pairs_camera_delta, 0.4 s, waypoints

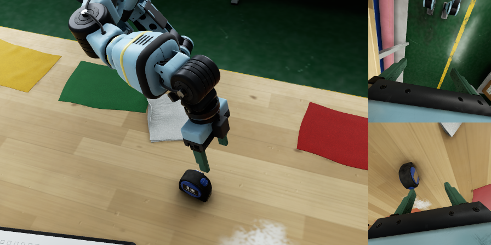R 66 68 850, 21 71 67, 53 -66 53, 73. L 251 -539 1164, 2 63 77, 29 -74 60, 110. Camera 802, -2 -63 -77

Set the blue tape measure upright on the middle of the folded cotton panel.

R: position x=-35 y=+31 z=-16 rotation rx=+7.6 ry=-8.8 rz=+7.1 | L: position x=+0 y=+0 z=+0
